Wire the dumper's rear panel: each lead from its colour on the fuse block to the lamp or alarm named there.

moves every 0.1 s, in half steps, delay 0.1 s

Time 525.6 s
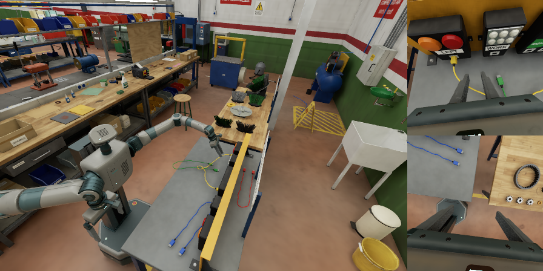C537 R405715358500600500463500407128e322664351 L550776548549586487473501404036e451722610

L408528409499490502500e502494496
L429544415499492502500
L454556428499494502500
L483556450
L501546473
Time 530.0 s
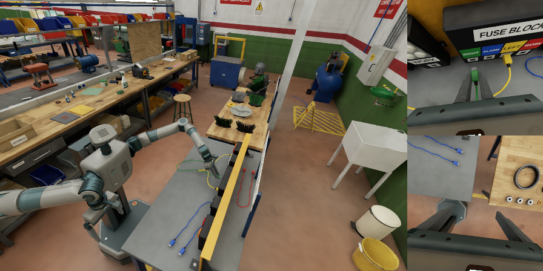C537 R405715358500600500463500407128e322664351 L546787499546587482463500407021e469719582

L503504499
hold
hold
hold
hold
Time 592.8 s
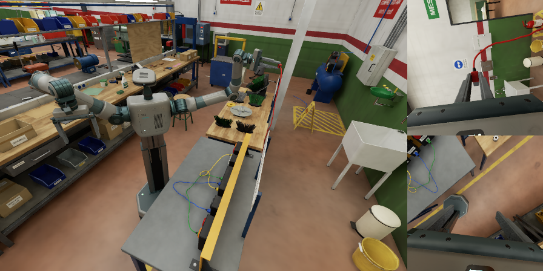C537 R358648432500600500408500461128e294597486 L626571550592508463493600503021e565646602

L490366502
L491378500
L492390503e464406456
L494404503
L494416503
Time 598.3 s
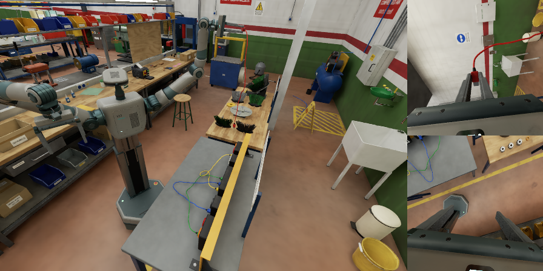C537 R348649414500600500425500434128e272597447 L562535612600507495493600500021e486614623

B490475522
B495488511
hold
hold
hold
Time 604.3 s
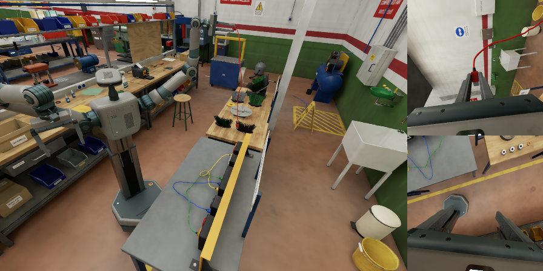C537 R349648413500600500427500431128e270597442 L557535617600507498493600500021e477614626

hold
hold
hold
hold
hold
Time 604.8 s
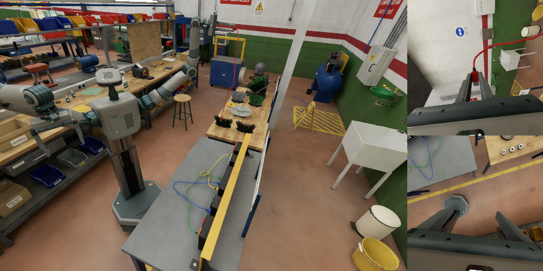C537 R349648413500600500427500431128e270597442 L557535617600507498493600500021e477614626

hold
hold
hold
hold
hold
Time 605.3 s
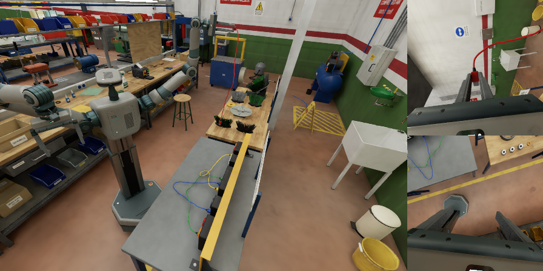C537 R349648413500600500427500431128e270597442 L557535617600507498493600500021e477614626

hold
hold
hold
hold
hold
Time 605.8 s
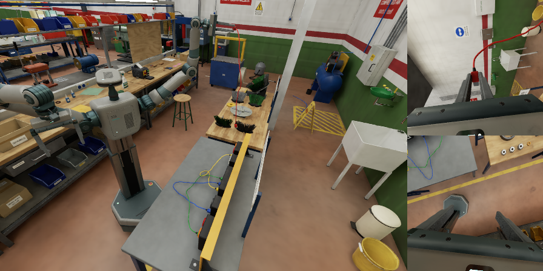C537 R349648413500600500427500431128e270597442 L557535617600507498493600500021e477614626

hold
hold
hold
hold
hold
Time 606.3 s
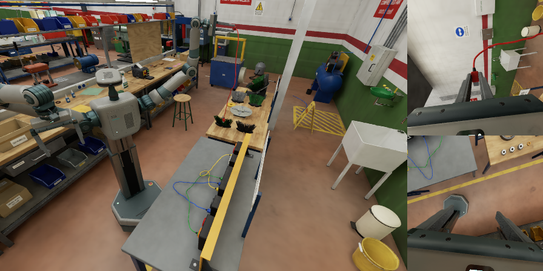C537 R349648413500600500427500431128e270597442 L557535617600507498493600500021e477614626

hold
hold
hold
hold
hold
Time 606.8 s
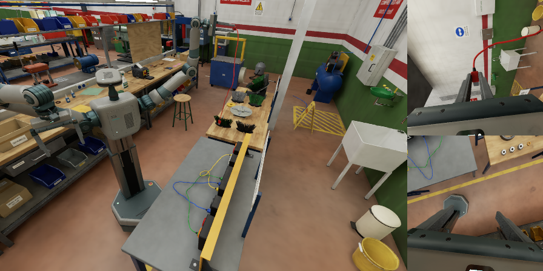C537 R349648413500600500427500431128e270597442 L557535617600507498493600500021e477614626

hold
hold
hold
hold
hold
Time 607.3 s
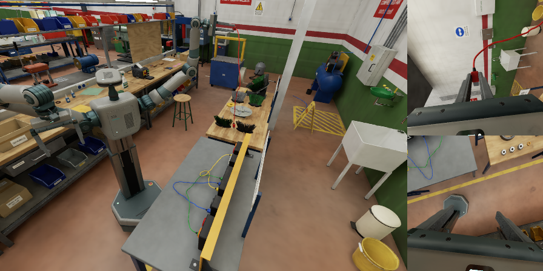C537 R349648413500600500427500431128e270597442 L557535617600507498493600500021e477614626

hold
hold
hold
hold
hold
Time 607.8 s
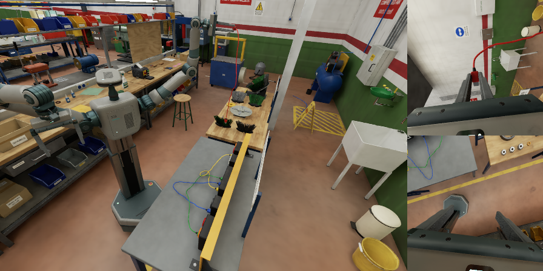C537 R349648413500600500427500431128e270597442 L557535617600507498493600500021e477614626

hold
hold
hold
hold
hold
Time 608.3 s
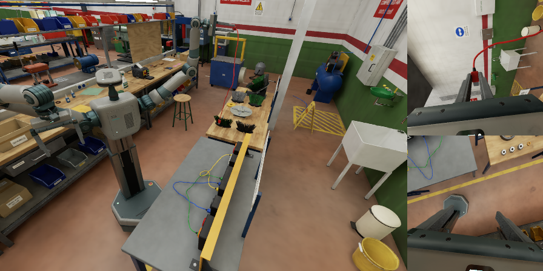C537 R349648413500600500427500431128e270597442 L557535617600507498493600500021e477614626

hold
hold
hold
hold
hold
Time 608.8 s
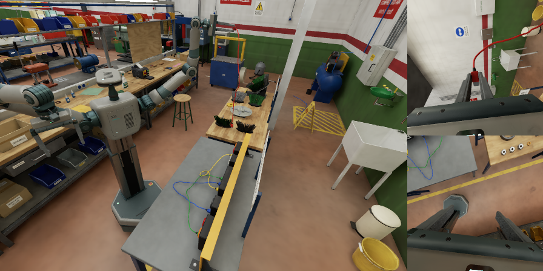C537 R349648413500600500427500431128e270597442 L557535617600507498493600500021e477614626

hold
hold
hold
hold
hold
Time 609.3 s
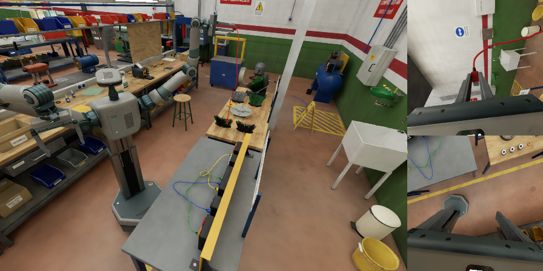C537 R349648413500600500427500431128e270597442 L557535617600507498493600500021e477614626

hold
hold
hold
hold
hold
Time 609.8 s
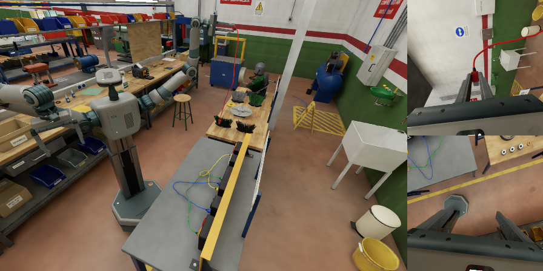C537 R349648413500600500427500431128e270597442 L557535617600507498493600500021e477614626

L496512503
L498528504501502503500
L501548507500502504500
L504562509500504509500
L503576511501504512500
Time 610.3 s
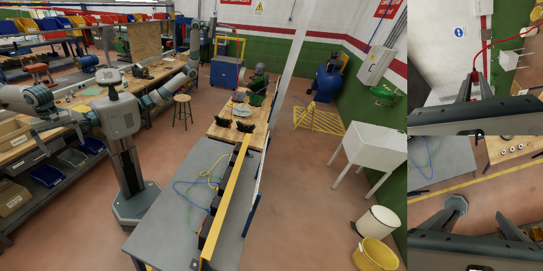C537 R349648413500600500427500431128e270597442 L557544618599510497490600500021e479619629

L503590511501506514500
L505604512501506514500
L507616513502508517500
L509626514501508519500e509578552
L509632514503508520500
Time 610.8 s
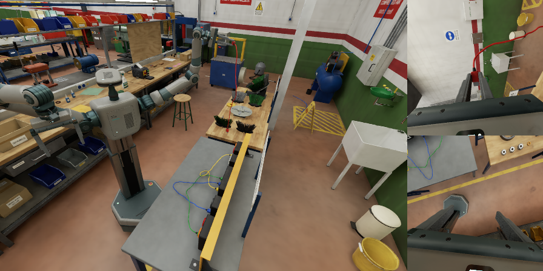C537 R349648413500600500427500431128e270597442 L559564620598519493481598502021e483634638

L506634514502508522500
L507634513502508522500
L507628513501508519500
L505620512501508519500
L502608510501508516500
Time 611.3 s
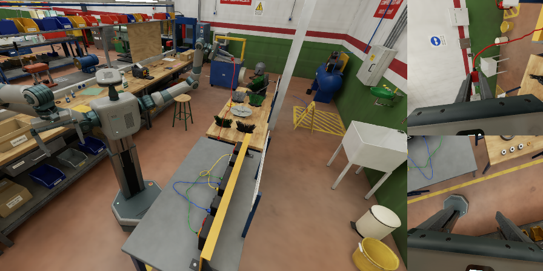C537 R349648413500600500427500431128e270597441 L562595623593534488466594506021e482651649

L497596505501508514500
L490582497502506513500
L479570489502504510500
L466556478500504509500
L459546470501502507500
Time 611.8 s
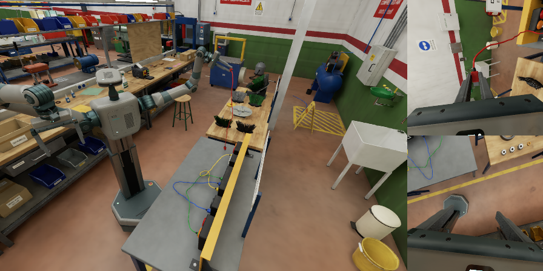C537 R349648413500600500427500431128e270597441 L559611621590541486459591508021e479660656

L453536464501504507500
L451532461501502507500
L448530461
L448530461500502504500
L448532461500504504500
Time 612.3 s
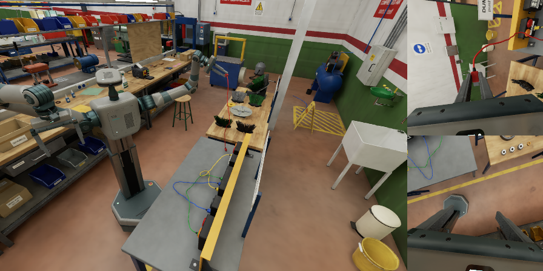C537 R349648413500600500427500431128e270597441 L550618613588545485456589509021e477664659

L449532460501504507500
L449534460
L450536458501502507500
L451542452501504507500
L447550445502504510500
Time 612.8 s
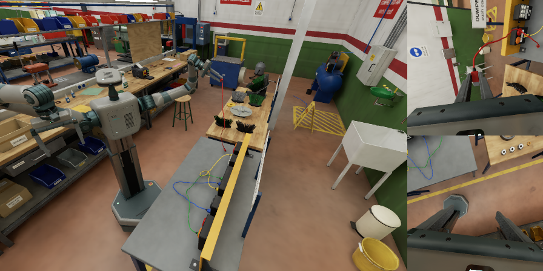C537 R349648413500600500427500431128e270597441 L541626605586548484453588510021e476665660

L446560435500506513500
L445570428501506516500
L447582420501508519500
L447588416503510520500
L448592414502510522500
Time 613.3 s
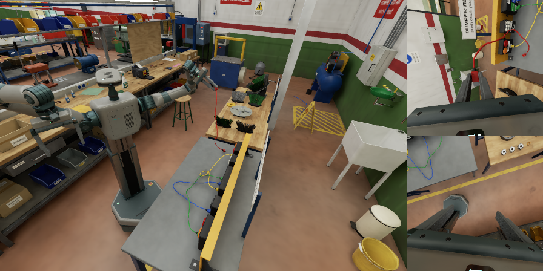C537 R349648413500600500427500431128e270597441 L531641590580557481445582513021e477665659

L447594416502510522500
L446594417501510523500
L444596418501510523500
L442596422503510524500
L440598425504510522500e514492478
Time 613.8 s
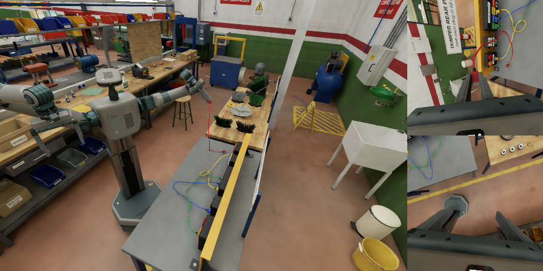C537 R349648413500600500427500431128e270597441 L520661572569569477433572519021e480665656

L437600431504510522500e514494482
L434602440501510523500e507496486
L427604459500510525500
L422606481502510526500
L419608507502510526500
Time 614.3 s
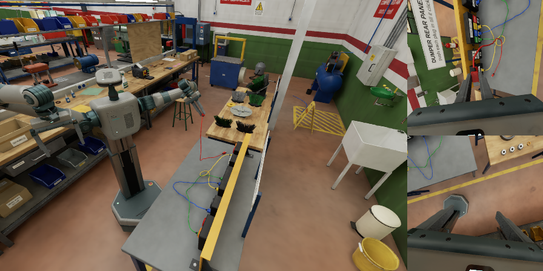C537 R349648413500600500427500431128e270597442 L505685561553581475423558526021e481665654

L424608528502510526500
L441610548502510526500
L460610563502510526500
L485608576503510524500e412556585
L504604583503510524500e408554580
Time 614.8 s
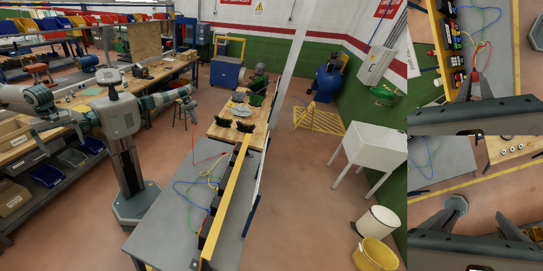C537 R348648413500600500427500431128e270597442 L496709572536590473416543533021e468674668

L518602586503510524500e412546569
L524600587504508522500e420536557
L527602586504508522500
L528604585502508522500
L531604579502510522500
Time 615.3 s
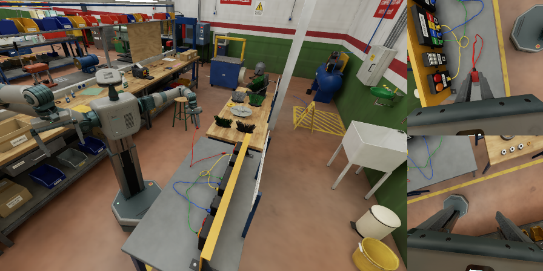C537 R349648413500600500427500431128e270598442 L501729588519594473412529539021e452682681

L532606578504510522500e475506514
L535606575504510522500e495504502
L537608571504508522500e507504495
L537610571503508520500
L536610569503506515500
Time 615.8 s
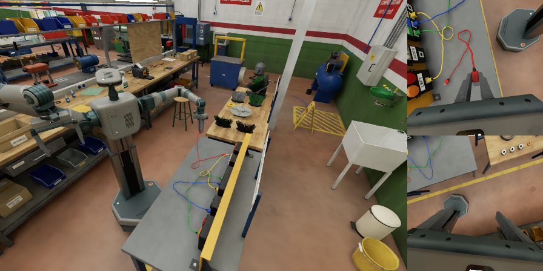C537 R349648413500600500427500431128e270597441 L510754604499597474412511546021e450683682

L534612565504506514500
L529614561504504514500e537498477
L524616549503504511500e545502470
L519618537502504510500
L512610524
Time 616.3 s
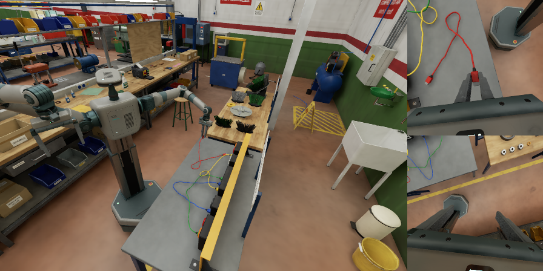C537 R349648413500600500427500431128e270597441 L516779615489596476413502549021e457682677

L507602517e551482463
L503588511e549482463
L501576507e554480458
L501560503e545486462
L497548501e537488468
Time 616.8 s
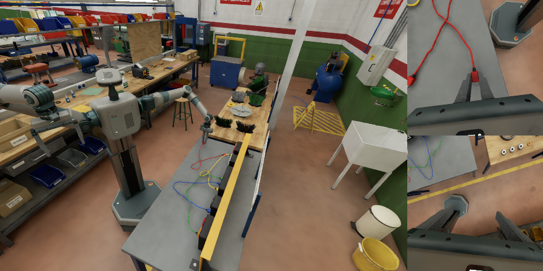C537 R349648413500600500427500431128e270597441 L517795617488596476413502549021e468678669

L497534501
L497522501
L497512501
hold
hold
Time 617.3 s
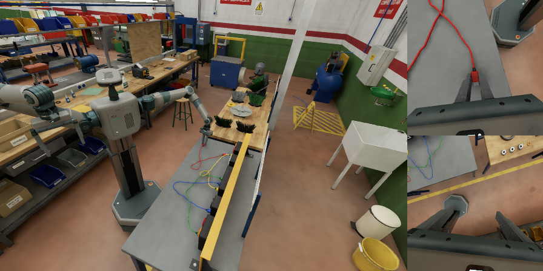C537 R349648413500600500427500431128e270597441 L517801617489597476413502549021e471678666

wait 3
L498496499
L500496500
hold
hold
L498498499
hold
hold
L497498501500500500515
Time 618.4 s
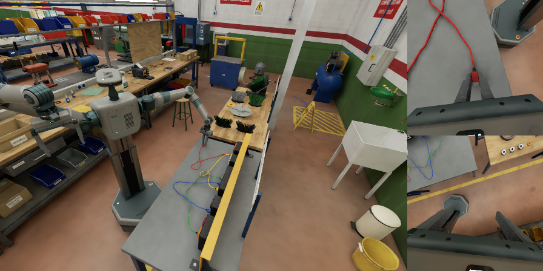C537 R349648413500600500427500431128e270597441 L517801617489597476413502549021e471678665

hold
hold
hold
L497494501
L500478504
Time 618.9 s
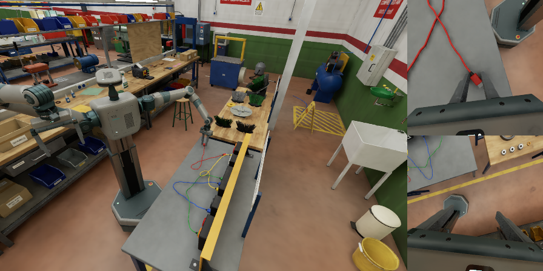C537 R349648413500600500427500431128e270597441 L517801617489596476413502549036e471678665

L503456506500498500500e486490518
L514436503500492500500
L524426497499482502500
L530436486497470501500
L531452480496460503500
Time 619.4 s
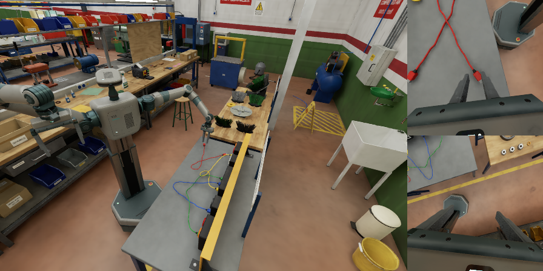C537 R348648413500600500427500431128e270597441 L521789616491596474408502539036e467676669

L527468478495456502500
L526476475495452502500
L524482476496452500500
L522482475496452500500
L522484475496452500500
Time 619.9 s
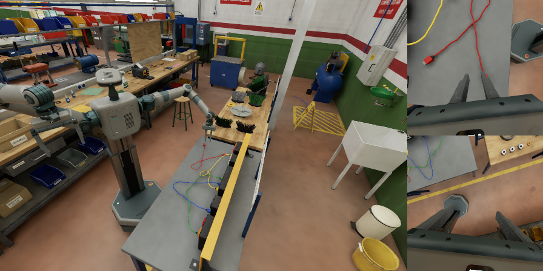C537 R349648413500600500427500431128e270597441 L527785612499595470400501509036e466675670

L525484475494452499500
L525486475494452499500
L523488474494452499500
L523488474494452499500
L524488472494452499500
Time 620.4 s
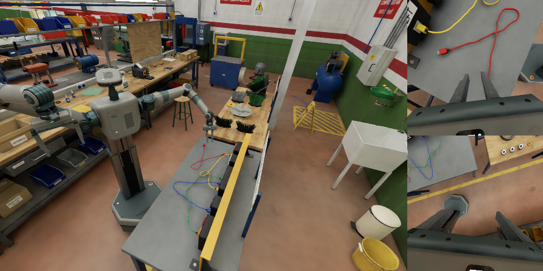C537 R349648413500600500427500431128e270597441 L533782606511594468404501471036e466674670

L524488472494452499500
L523490474495452497500
L523490474495452497500
L523490474495452497500
L524492472495452497500
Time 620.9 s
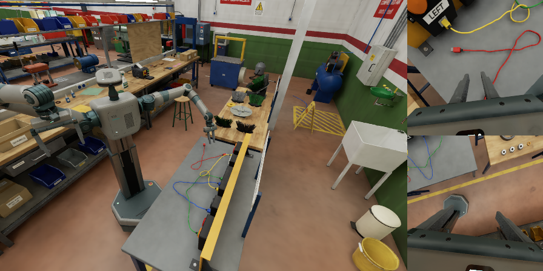C537 R349648413500600500427500431128e270597441 L538781601522593470418501443036e468674669

L524492472496452495500
L524492472496452495500
L524492472497452496500
L525492475497452496500
L525494475497450496500
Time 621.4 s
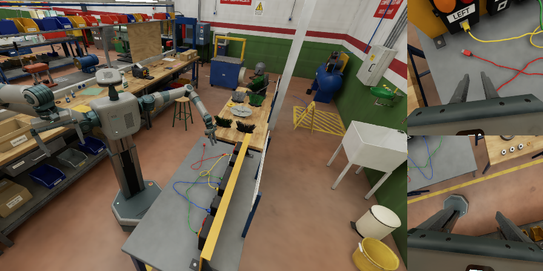C537 R349648413500600500427500431128e270597441 L544780595535591478445501417036e472675665

L526494473496450495500
L527494474497450494500
L527496474497452494500
L526496475498452495500
L525498475498452495500
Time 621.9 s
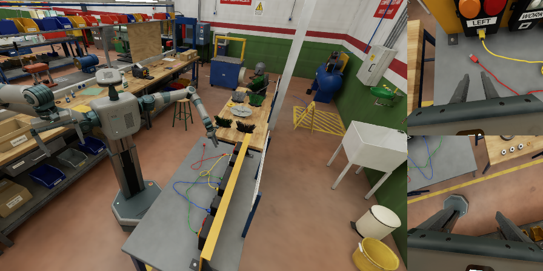C537 R349648413500600500427500431128e270597442 L549780590543590489474500403036e478677658

L526500475498452495500
L526502477498452495500e544510442
L527504478500452496500
L529504479501452494500
L531508480501452494500
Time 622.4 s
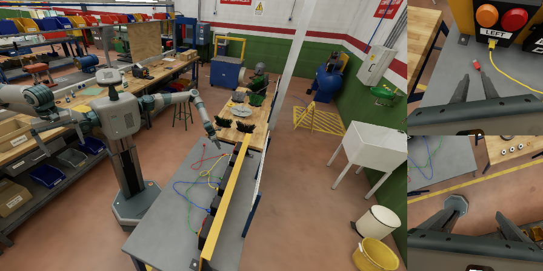C537 R349648413500600500427500431128e270597442 L556781584547588506512500401036e486679646

L535518480501454494500
L539526482500460496500
L535532489500474496500
L529532497501486498500
L517522502
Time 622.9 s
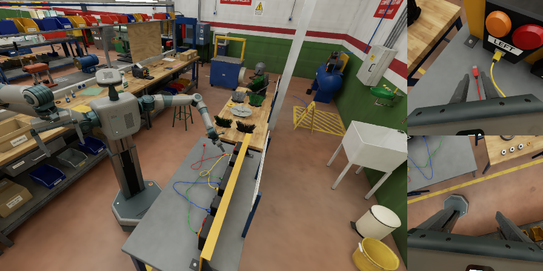C537 R349648413500600500427500431128e270597442 L563786582547587516533500406036e493683633

L508512502
L501504503
hold
hold
hold
hold
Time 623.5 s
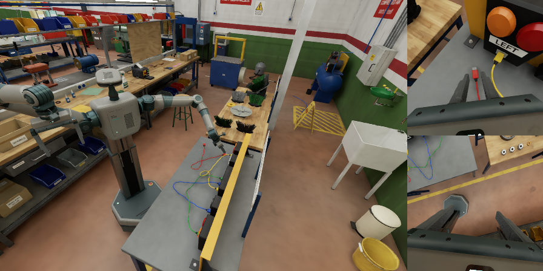C537 R349648413500600500427500431128e270597442 L565788582547587517534500406036e494684631

L506510505
L515524510
L517544511
L514556507e511524467
L505554503e511522465
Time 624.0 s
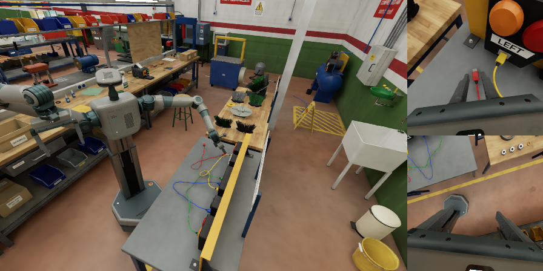C537 R349648413500600500427500431128e270597442 L567796583547587517534500406036e495687628

L502544501
L498524499
L496512503
hold
hold
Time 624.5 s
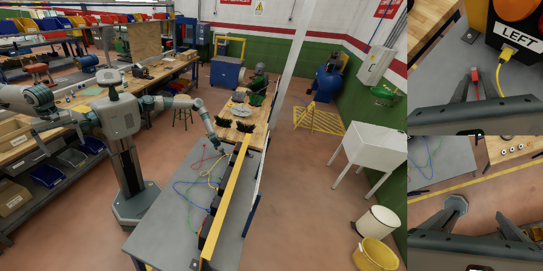C537 R349648413500600500427500431128e270598442 L568801584547587517534500406036e495689625

hold
L498498499500500500464
hold
hold
hold
L497486501
